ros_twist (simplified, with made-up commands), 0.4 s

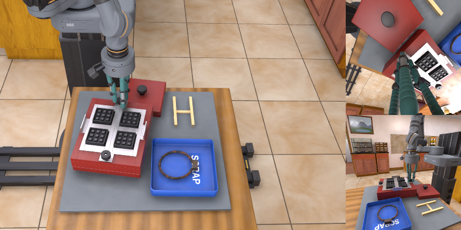R 406 158 955, 1 0 -100, 22 97 1, 27. Base. Camera 1354 246 1895, -68 6 -73, 4 100 5

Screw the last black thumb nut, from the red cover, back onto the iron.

twist: {linear: {x: 0.000, y: -0.001, z: -0.001}, angular: {x: 0.00, y: 0.02, z: -2.08}}
gripper: {position: 0.017}
cmd_vel: {linear: {x: 0.000, y: 0.000}, angular: {z: 0.000}}
